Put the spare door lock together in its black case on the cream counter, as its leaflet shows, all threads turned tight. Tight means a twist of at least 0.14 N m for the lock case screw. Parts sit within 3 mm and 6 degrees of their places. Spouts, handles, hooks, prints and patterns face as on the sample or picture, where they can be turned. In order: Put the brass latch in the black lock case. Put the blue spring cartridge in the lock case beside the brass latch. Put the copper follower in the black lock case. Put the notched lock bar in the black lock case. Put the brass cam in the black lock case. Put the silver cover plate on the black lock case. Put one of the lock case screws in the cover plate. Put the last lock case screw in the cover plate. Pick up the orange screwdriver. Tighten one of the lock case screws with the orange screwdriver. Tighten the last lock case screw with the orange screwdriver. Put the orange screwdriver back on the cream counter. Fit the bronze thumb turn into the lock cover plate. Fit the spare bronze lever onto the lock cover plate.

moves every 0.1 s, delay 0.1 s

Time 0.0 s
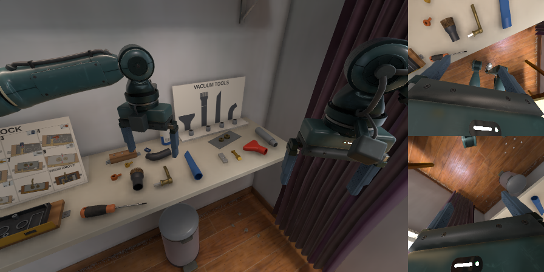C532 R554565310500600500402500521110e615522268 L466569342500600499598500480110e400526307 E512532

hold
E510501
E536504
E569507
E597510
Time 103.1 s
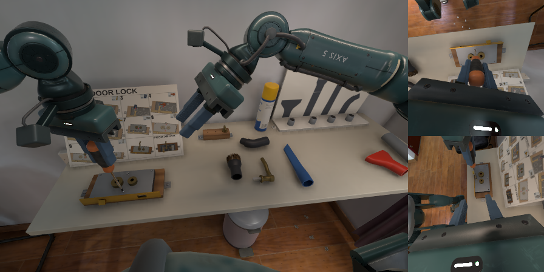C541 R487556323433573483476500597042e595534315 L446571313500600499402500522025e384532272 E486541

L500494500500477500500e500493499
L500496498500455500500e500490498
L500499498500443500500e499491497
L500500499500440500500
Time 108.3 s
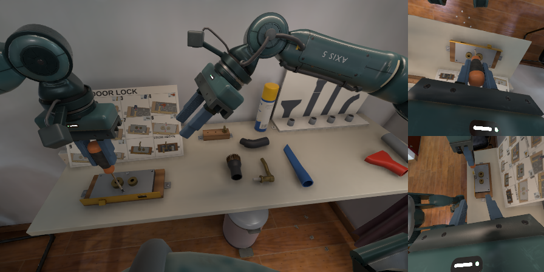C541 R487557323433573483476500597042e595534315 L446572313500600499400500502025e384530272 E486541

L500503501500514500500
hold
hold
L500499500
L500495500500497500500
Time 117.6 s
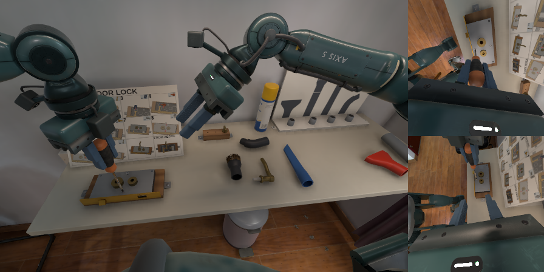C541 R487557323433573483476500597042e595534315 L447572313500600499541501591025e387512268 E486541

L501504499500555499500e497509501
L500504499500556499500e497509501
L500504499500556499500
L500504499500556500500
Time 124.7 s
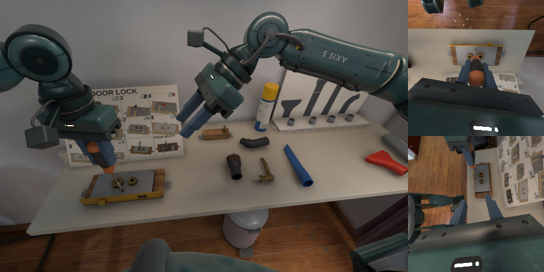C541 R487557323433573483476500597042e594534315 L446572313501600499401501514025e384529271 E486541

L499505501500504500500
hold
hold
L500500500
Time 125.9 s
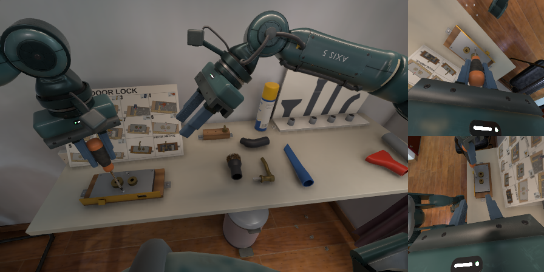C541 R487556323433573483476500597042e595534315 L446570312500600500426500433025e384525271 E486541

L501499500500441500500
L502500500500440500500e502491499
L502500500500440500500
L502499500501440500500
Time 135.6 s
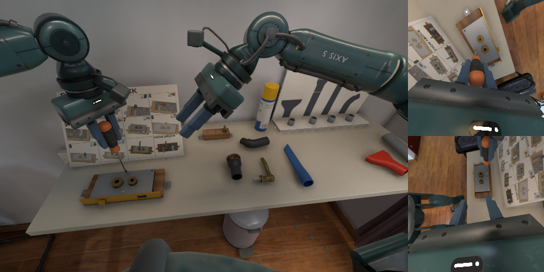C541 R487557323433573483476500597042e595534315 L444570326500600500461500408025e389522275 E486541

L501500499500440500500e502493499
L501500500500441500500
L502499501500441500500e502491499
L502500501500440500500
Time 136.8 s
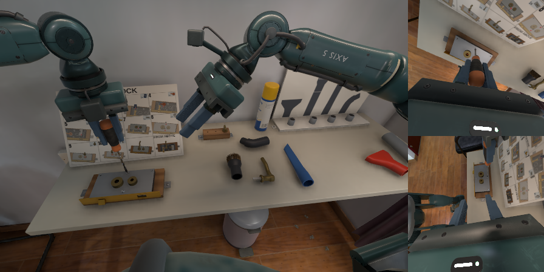C541 R487556323433573483476500597042e594534315 L445570327500600499588500547025e392513274 E486541

L499499501500441500500
L499500501501444500500
L499505500501464500500
L500508500500486500500
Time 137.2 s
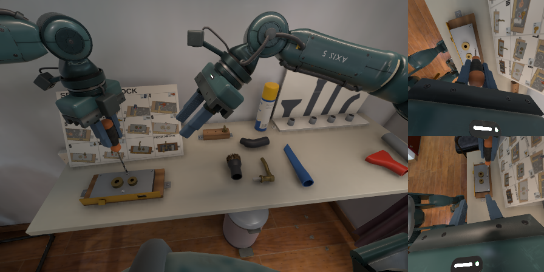C541 R487557323433573483476500597042e595534315 L445570328501600500527500596025e393510273 E486541

L500507500
hold
hold
L500505500501522500500e499502500
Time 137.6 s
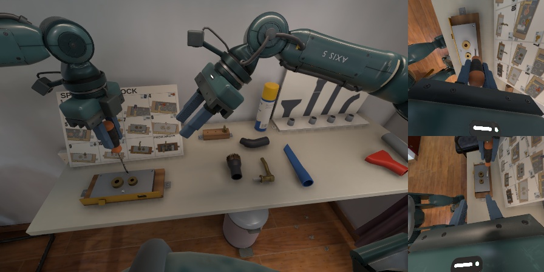C541 R487557323433573483476500597042e594534315 L445572328500600499523501597025e393510274 E486541

L500505500501543500500e498506501
L501505500500554500500e497509502
L500505500500556500500e497511503
L500505499500556500500e497510502
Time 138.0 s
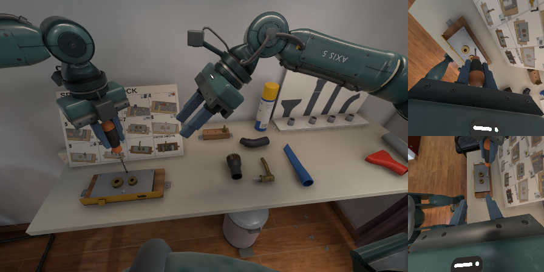C541 R487556323433573483476500597042e595534315 L445572327500600499572501569025e393512274 E486541

L500505499500555500500e497510502
L500505499500555500500e497510502
L499505499500556500500e497510502
L499505499500557500500e497511502
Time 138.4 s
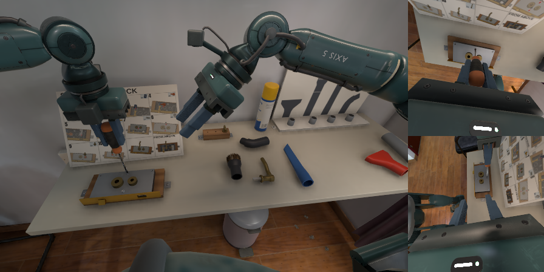C541 R487556323433573483476500597042e594534315 L446572327500600499600500498025e392515275 E486541

L499505499500556500500e497509501
L498505499500557500500e497509501
L498505499500556500500e497509501
L498505499500556501500e498508501
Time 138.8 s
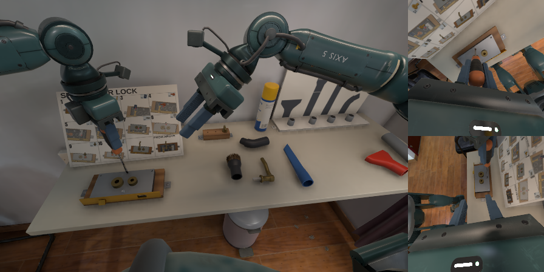C541 R487557323433573483476500597042e594534315 L445572326501600499562499422025e390519275 E486541

L498505500500556501500e499509502
L497505500500556501500e498509501
L497504501500557500500e498508501
L497504501500557501500e499506501
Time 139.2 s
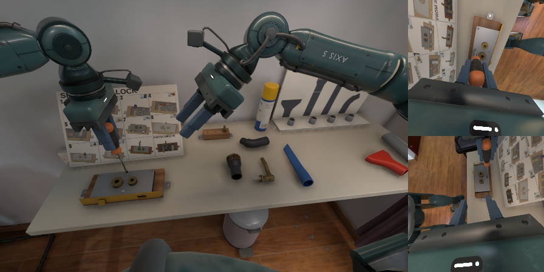C541 R487556323433573483476500597042e594534315 L445572326501600500498500400025e390521275 E486541

L498504501500555501500
L498504501500555501500
L498504501500556501500
L498504502500556501500e499506501
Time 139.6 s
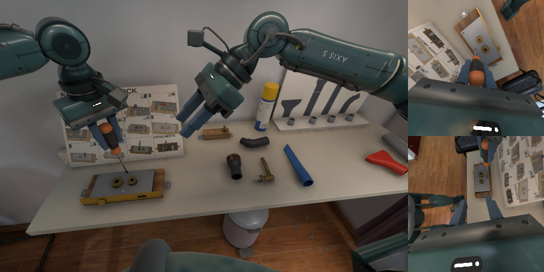C541 R487556323433573483476500597042e595534315 L444572326501600499428500431025e389524276 E486541

L498504502500555501500e500504501
L498504502500556500500e500505501
L499504502501553500500e500505501
L499504502501535501500e499503500
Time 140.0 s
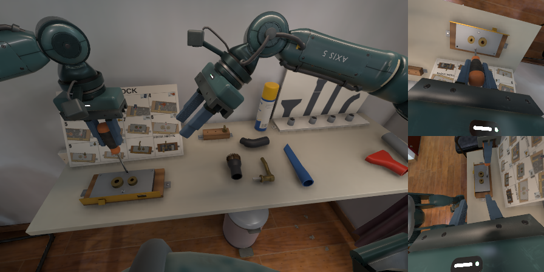C541 R487556323433573483476500597042e594534315 L444571327501600499400501501025e389525276 E486541

L499504501501515501500e500503501
hold
hold
L499500501
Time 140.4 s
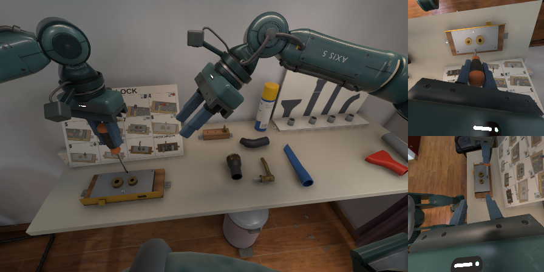C541 R487557323433573483476500597042e594534315 L444572327501600499402501522025e389526277 E486541

L499496501501497501500
L499495500501477501500
L499496500501455501500e500493498
L500499499500443500500e500492498
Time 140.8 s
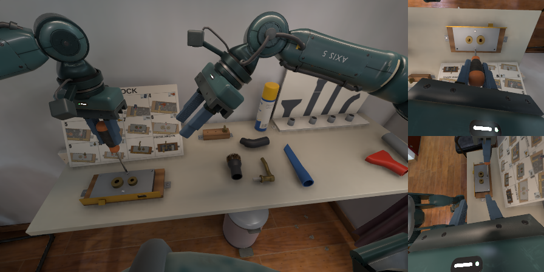C541 R487556323433573483476500597042e595534315 L444570327500600500400500500025e389526276 E486541

L501499498500441500500
L501500498500441500500
L501500499500440500500e500494498
L501500500500440500500
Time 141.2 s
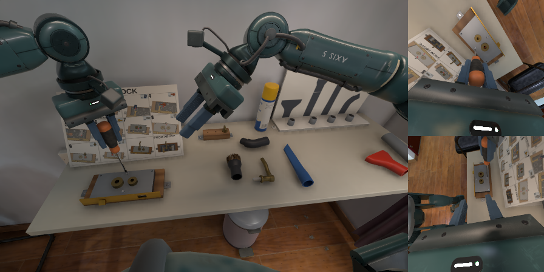C541 R487557323433573483476500597042e595534315 L444571326500600499433499426025e389524276 E486541

L502499499500440500500e501491498
L502500499500440500500
L502499500501440500500
L501500500500440500500e502492499
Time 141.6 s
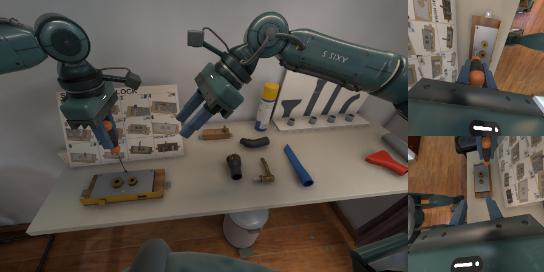C541 R487557323433573483476500597042e595534315 L445570326500600499513499401025e390520275 E486541

L501500501500441500500
L501500501500441500500
L501500501500440500500e503491499
L500499501500440500500
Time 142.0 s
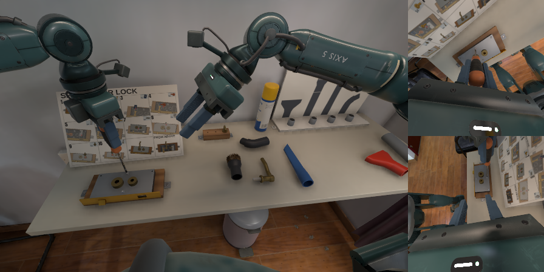C541 R487557323433573483476500597042e595534315 L445571326500600499583499445025e391518275 E486541

L500499502501440500500
L500500502500441500500e503491498
L500500501500441500500
L500499501500440500500
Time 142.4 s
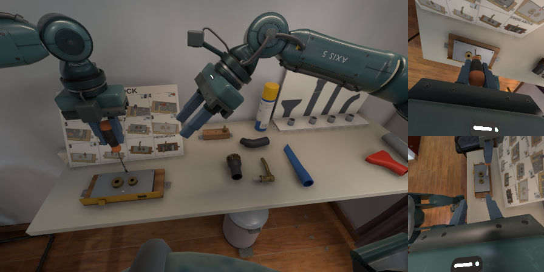C541 R487557323433573483476500597042e595534315 L445570327500600499596500527025e392514274 E486541

L500500501500441500500e504489498
L499500502500439500500
L499500501501444500500
L498504500501464500500
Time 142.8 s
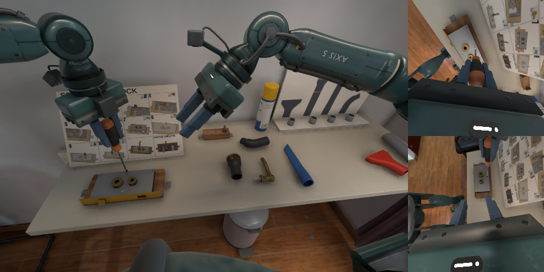C541 R487556323433573483476500597042e594534315 L445570328501600499543501590025e393510273 E486541

L499508499500486500500
L500507500
hold
hold
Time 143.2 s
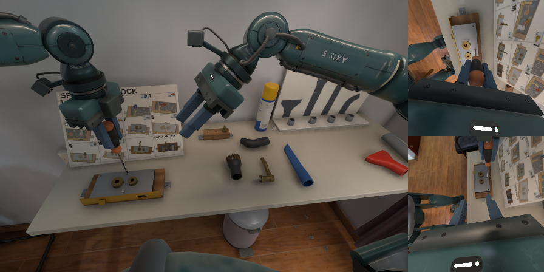C541 R487556323433573483476500597042e594534315 L445572328500600499522501597025e393509273 E486541

hold
L500505500500522500500e500502501
L501505500500544500500
L501505500500554500500
L500505499500556500500
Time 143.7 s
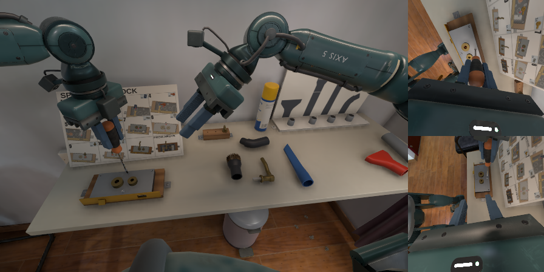C541 R487557323433573483476500597042e594534315 L445572328500600499549501587025e393510274 E486541

L500505499500556499500e496509501
L500505499500556500500
L500505499500557500500
L500505499500557500500
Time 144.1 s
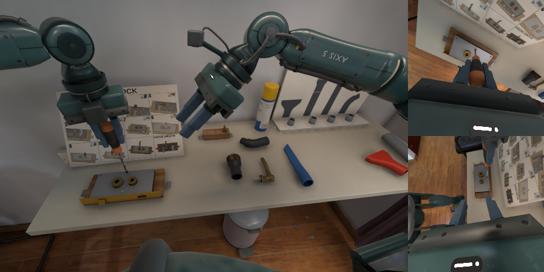C541 R487556323433573483476500597042e595534315 L446572327500600499598500518025e392514275 E486541

L499505499500557500500e497509501
L499504499500555500500e498507501
L498504499500555500500e498507501
L498504499500556500500e497509501
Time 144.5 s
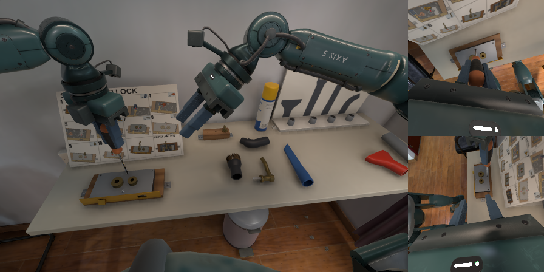C541 R487556323433573483476500597042e594534315 L445572327500600499587499451025e391517275 E486541

L498504499500557501500e497509501
L498504500500557501500e499508502
L498504500500556501500e498508501
L497504500500556501500e498508501
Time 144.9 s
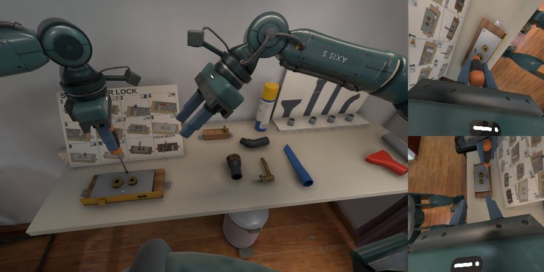C541 R487557323433573483476500597042e595534315 L445572326500600500527499404025e390520275 E486541

L497504501500555501500e498508501
L497504501500556501500e498509501
L497504501500556501500e499507501
L498504501500556501500e499507501
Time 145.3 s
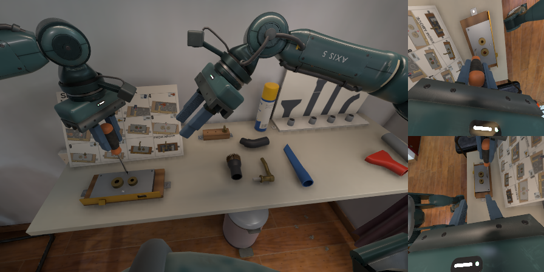C541 R487557323433573483476500597042e594534315 L445572326501600499451500413025e389523275 E486541

L498504502500556501500e500507502
L498504502500556501500e500507502
L498504502501556501500e499507501
L499504502501553501500e500505501
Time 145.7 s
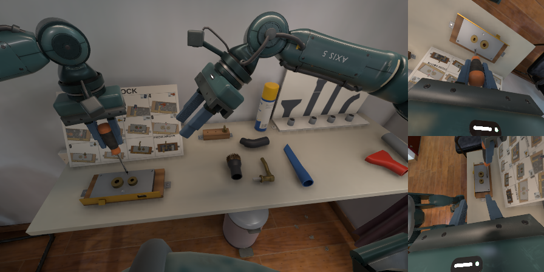C541 R487556323433573483476500597042e594534315 L444572327501600499404501473025e389525276 E486541

L499504502501534501500
hold
hold
hold
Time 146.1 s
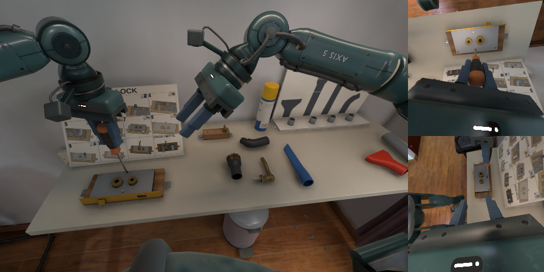C541 R487556323433573483476500597042e594534315 L444572327501600499402501521025e389526276 E486541

L499500501
L499496501501497501500
L499495501501477501500
L499496500501455501500e501492499
L500499498500444500500e500492498
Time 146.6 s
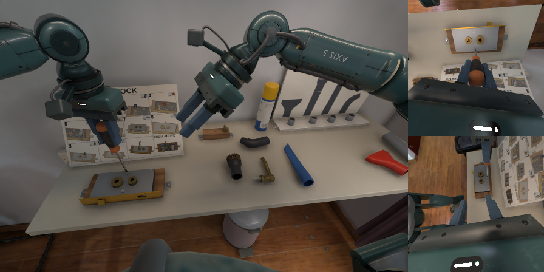C541 R487556323433573483476500597042e595534315 L444570327500600500400500509025e389525276 E486541

L500500498500441500500
L501500499500440500500
L502499499500440500500e502491499
L502499499500440500500
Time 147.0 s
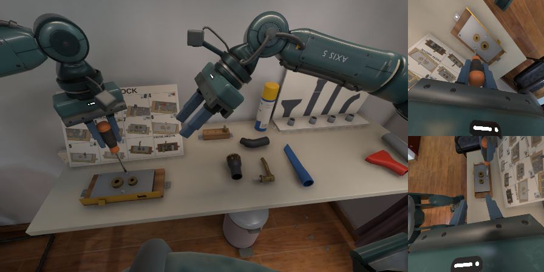C541 R487556323433573483476500597042e595534315 L444571326500600500426499433025e389523276 E486541

L501500499500440500500
L501501500500440500500e501492498
L502500500500440500500
L502499500501440500500
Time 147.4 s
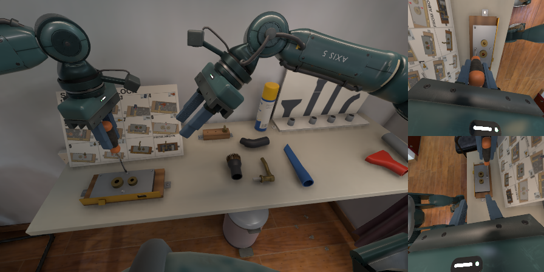C541 R487556323433573483476500597042e595534315 L445571326500600499502499400025e390520275 E486541

L501500500500440500500
L500500501500440500500e503491499
L501499502500440500500
L501499502501440500500
